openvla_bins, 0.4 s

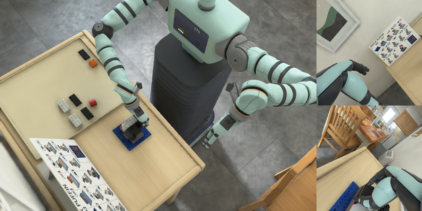R -72 75 1511, -7 46 89, 65 70 -31, 16, tips 12 19 104, 12 58 105, 6 37 53. L 188 98 1127, -7 45 89, 72 -60 36, 81, tips 13 10 103, 18 -89 104, 3 -90 105. Base. Camera 2324, 7 -45 -89

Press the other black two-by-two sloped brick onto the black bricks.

128 128 129 128 128 128 45 127 114 132 126 142 132 128 128 128 128 128 128 128 128 128 255 128 128 128 128 128 128 128 128 128 128 128 128
